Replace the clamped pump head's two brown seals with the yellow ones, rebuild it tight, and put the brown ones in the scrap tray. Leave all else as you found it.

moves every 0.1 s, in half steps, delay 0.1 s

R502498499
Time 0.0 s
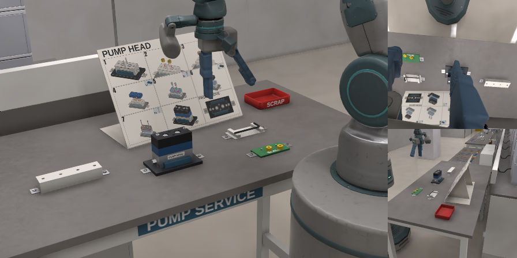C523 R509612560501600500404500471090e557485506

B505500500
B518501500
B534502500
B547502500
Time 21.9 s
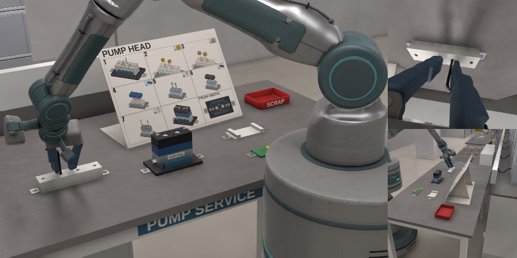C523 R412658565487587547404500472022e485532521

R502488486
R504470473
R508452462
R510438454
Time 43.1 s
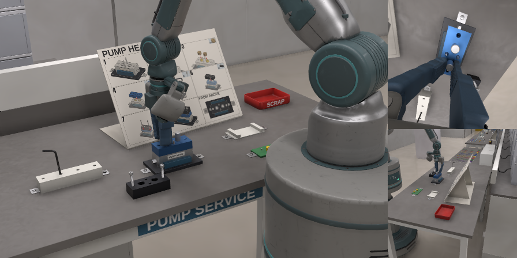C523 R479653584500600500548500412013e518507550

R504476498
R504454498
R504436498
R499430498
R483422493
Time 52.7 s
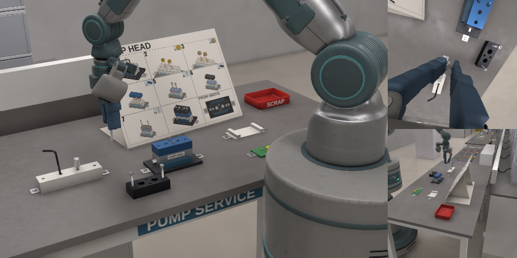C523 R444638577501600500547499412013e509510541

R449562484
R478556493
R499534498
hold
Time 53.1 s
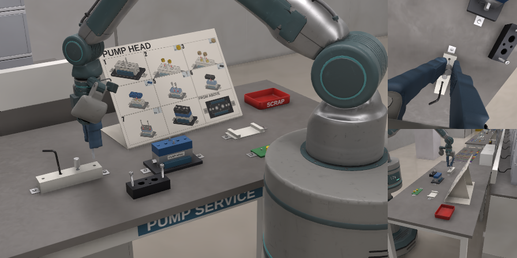C523 R435650575501600500548499412013e499521541

R502498499
hold
hold
R502506499
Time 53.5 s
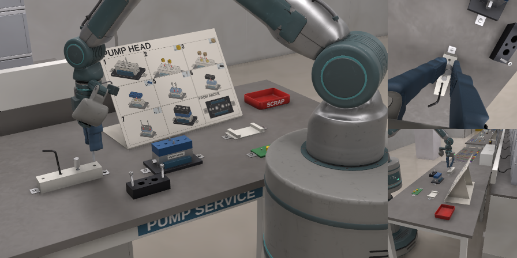C523 R434650575500600500547500412013e498522541

R502514499
R502518499
R502518499
R502524499501500502500
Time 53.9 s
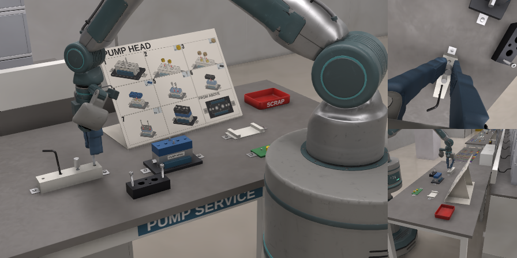C523 R434654575500600500548500412013e497524542

R502532499
R502528499
R502516499
R502504499
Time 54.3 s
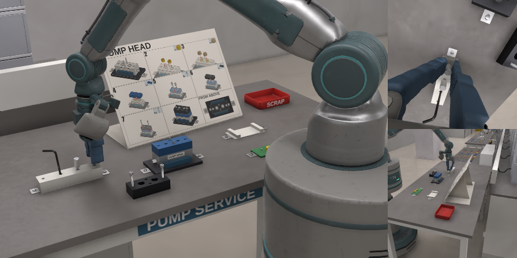C523 R434660575500600500548500412013e495528543

hold
hold
R504500498500500500511
hold
hold
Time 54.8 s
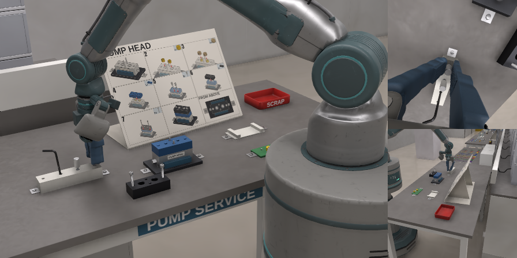C523 R434660575500600500548500412013e495528543

hold
hold
hold
hold
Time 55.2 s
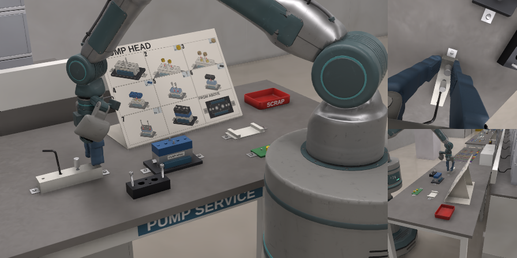C523 R434660575500600500548500412024e495528543

hold
R503494496
R504488495
R505470497
R506452499
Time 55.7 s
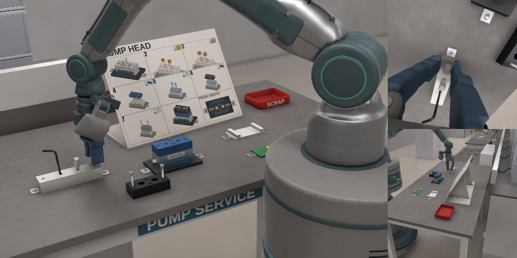C523 R435659574500600500548500412024e495527543

R519438502
R539438505500500500535
R569452512
R594472517
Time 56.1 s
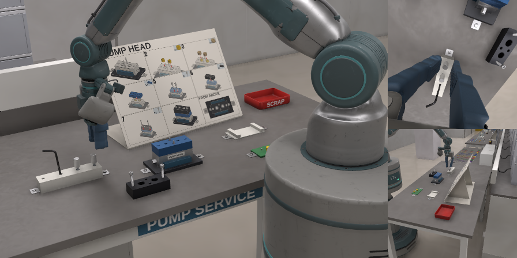C523 R439648575499600500548500412026e501519541

R608486518
R611490519
R608492518
R608492518
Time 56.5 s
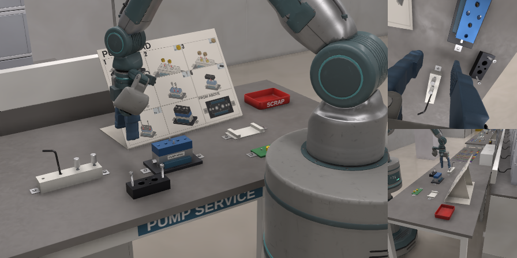C523 R461645579499600500548500412059e512509543

R608494518
R603500517
R579510513
R552518509
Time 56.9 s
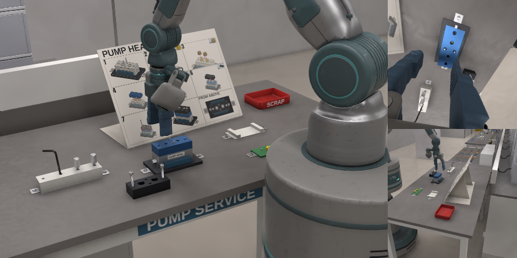C523 R481645583499600500548500412059e522502546

R524516503
hold
hold
hold
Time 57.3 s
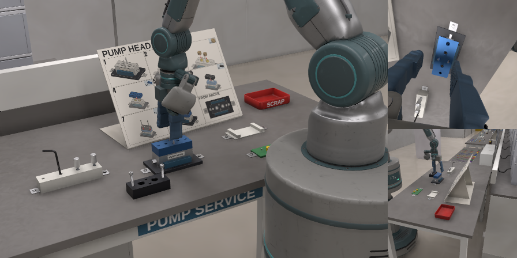C523 R485648583500600500548500412059e524503548

hold
R505514497502500499494
R506532495
R504542495
R502538499
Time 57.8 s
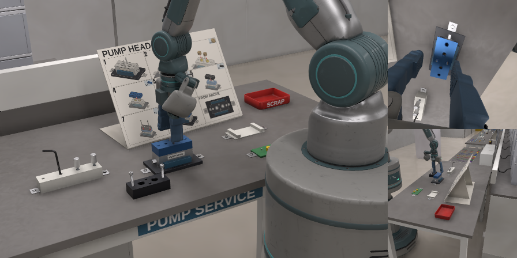C523 R486651583500600501548500412056e522504549

R501526502
R501516502
hold
hold
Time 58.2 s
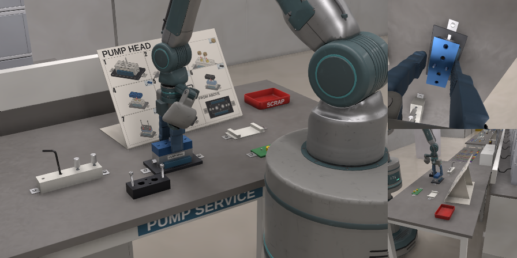C523 R486657583500600500548500412053e519508552

hold
R502498499500500500479
hold
hold
hold
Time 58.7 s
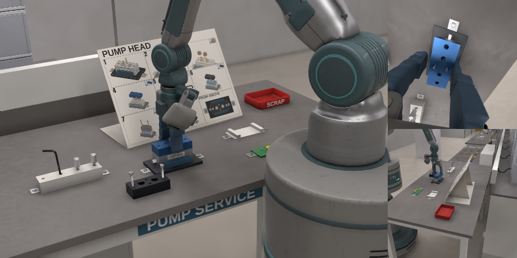C523 R486658584500600500548500412044e519509552

hold
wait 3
R504474498
R504450498
R512430496
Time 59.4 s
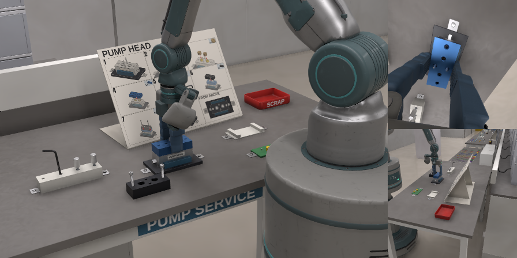C523 R486657584501600500548500412043e519508552

R524430494
R559446488
R589466481
R613486475
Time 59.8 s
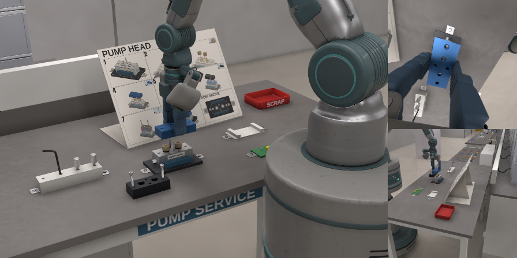C523 R490644583500600501548500412043e528499546

R620496474
R613514475
R602534479
R571566486
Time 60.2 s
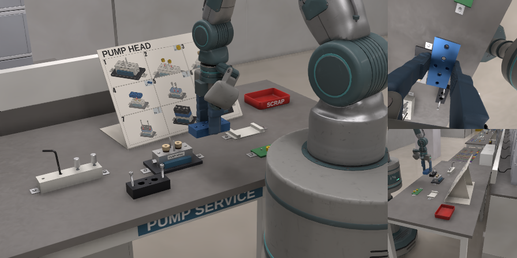C523 R513644578499600500548501412043e539493545

R538592491
R513600495
R504584498
R501554497
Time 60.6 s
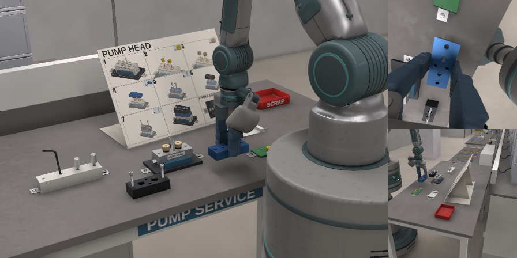C523 R523661576500600500548500412043e534503558

R503528496501500502510
R502510499
hold
hold
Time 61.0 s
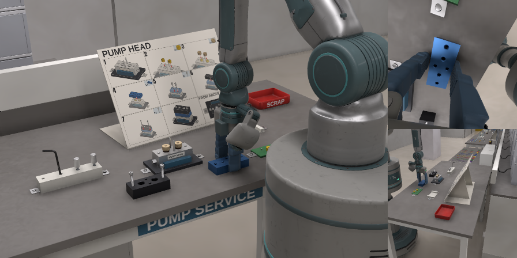C523 R523669576500600500548500412053e530510564

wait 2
R503494496
R504488495
R504470495
R503452496
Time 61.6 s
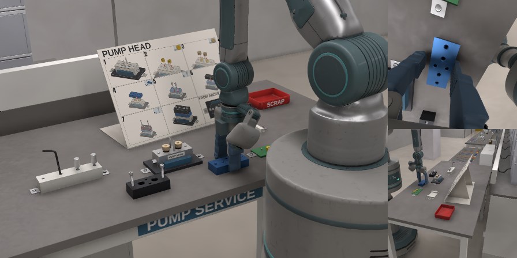C523 R523668575500600500548500412054e531509563

R497426499496500497500
R487412500493500495484
R461418507490500494500
R435438509488500495500
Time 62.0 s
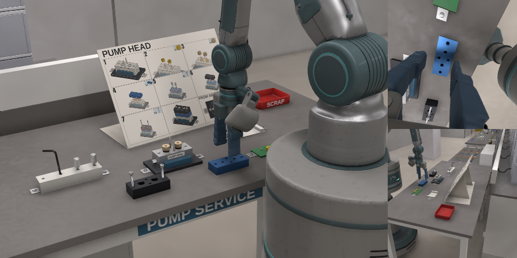C523 R522655576501600498548498412054e537499554

R411460515488500495500
R400476516488500495500
R396486516488500495500
R398488517488500495500
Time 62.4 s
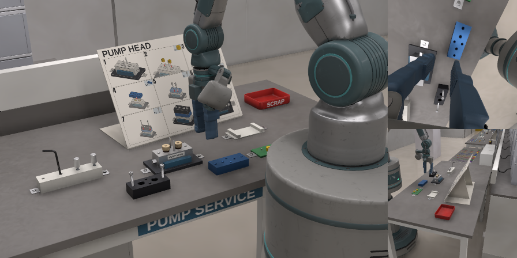C523 R506646578506599491547489413038e533498549

R401488517489500497500
R406492515491500496500
R429504510492500497500
R456516507495500498500
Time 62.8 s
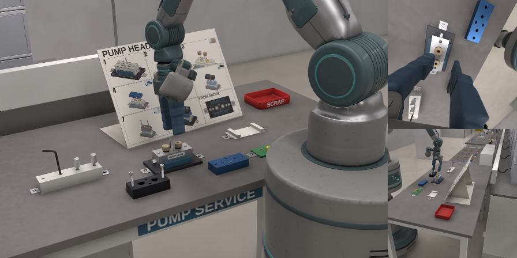C523 R485644582510598483546480414038e522506552

R484514504
R497504499
hold
hold
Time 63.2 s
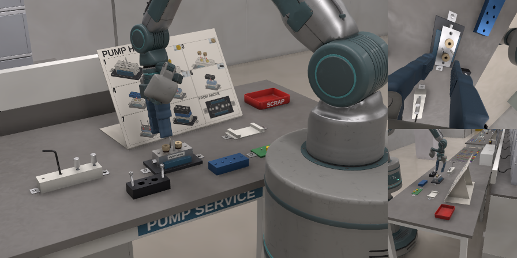C523 R479647583511597481546477414038e518511554

hold
R502526499500500500489
R503550496
R503550496498500501500
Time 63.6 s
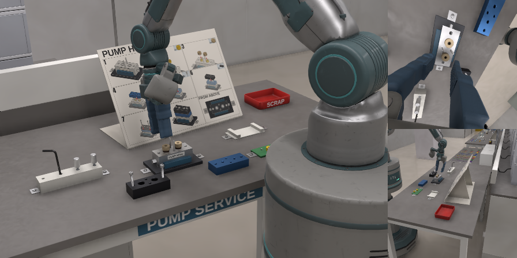C523 R479648583511598481546478414037e517511554

R504526498
R503512501
R502508499
R500504500
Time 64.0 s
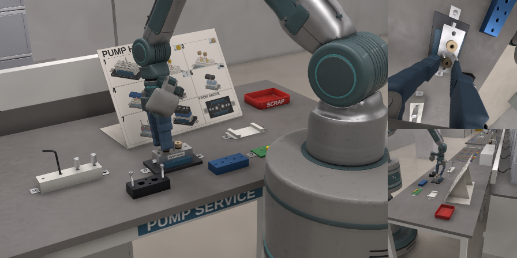C523 R479656583511597480546477414027e514516557

hold
hold
R504498498500500500485
hold
R502498499
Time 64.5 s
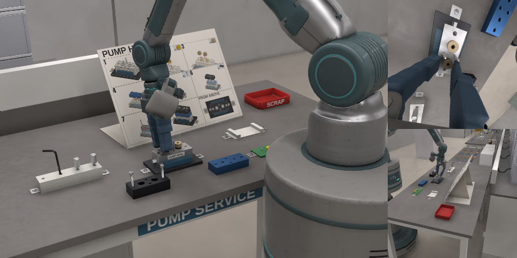C523 R479657583511597480546477414027e514517557

hold
hold
hold
R502496499501500502490
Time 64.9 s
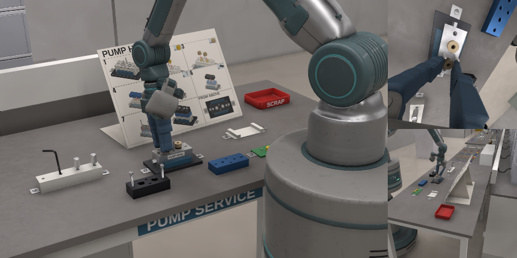C523 R479657583511597480546477414019e514517557

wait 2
R504498498
hold
R504494498
R502476499
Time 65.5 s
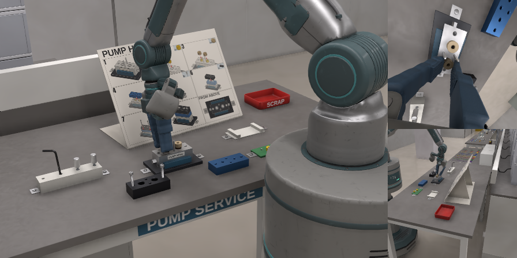C523 R479657583510597480546478414019e514516557

R503454496
R510438481
R518438461
R531458434
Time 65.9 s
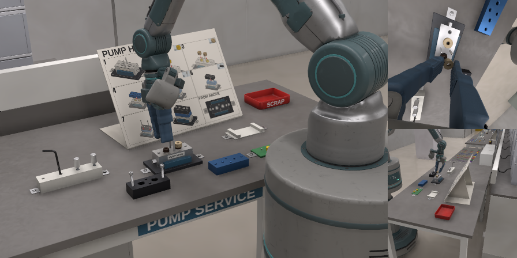C523 R480648581510598480546478414019e517511554

R537484415
R539514415499500498500
R531536430
R521568458
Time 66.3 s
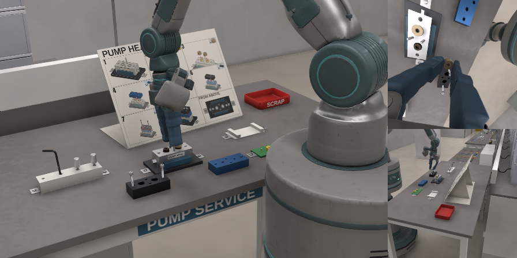C523 R487647565511598481546478414019e521503546

R510588481
R504590495
R502572499
R502546499
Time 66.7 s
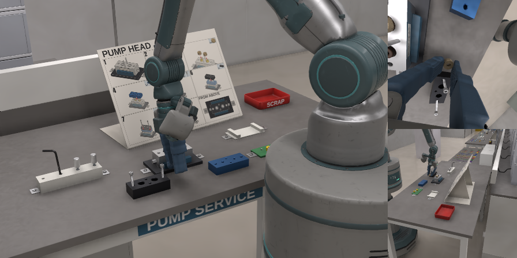C523 R488664562511597480546477414019e513512550

R504526498501500502510
R502510499501500502507
R502502499
hold
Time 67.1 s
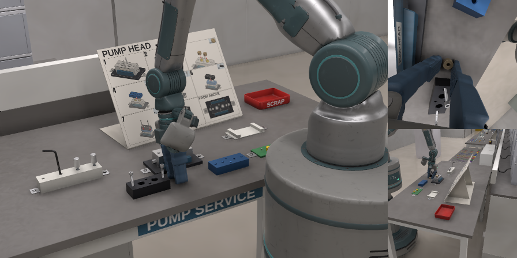C523 R489669561511597480546477414024e509517552

hold
hold
R504494498
R504486495
R504464495
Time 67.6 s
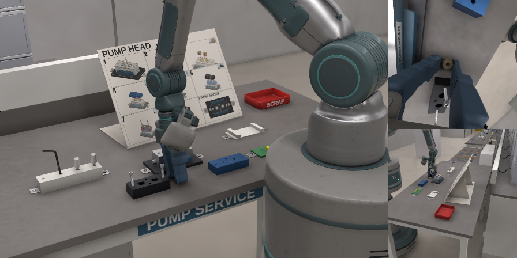C523 R489669561510597480546478414026e510517552

R504440498
R503410501
R504394507499500498512
R504408534
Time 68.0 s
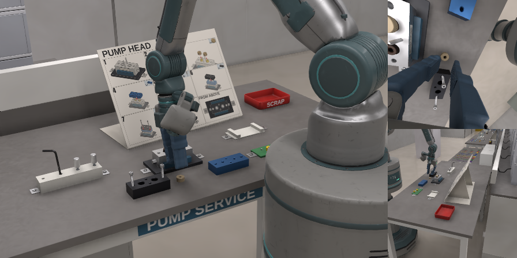C523 R489655561510598481546478414026e515509548

R503440566
R502478596
R504498608
R505508597
